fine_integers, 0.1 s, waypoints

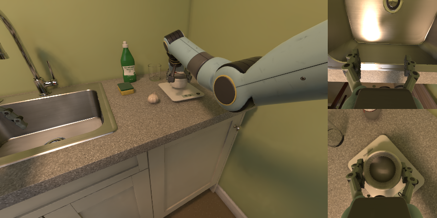R 703 -426 965, 40 -41 -82, -71 -70 1, 87. L 615 241 950, 0 0 -100, 0 -100 0, 104. Camera 151 -42 1208, 75 -40 -53, -47 -88 0
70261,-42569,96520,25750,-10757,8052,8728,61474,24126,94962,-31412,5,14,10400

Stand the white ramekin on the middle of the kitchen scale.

70349,-42515,95553,25799,-10655,8029,7779,61464,24091,94973,-31412,5,4,10399
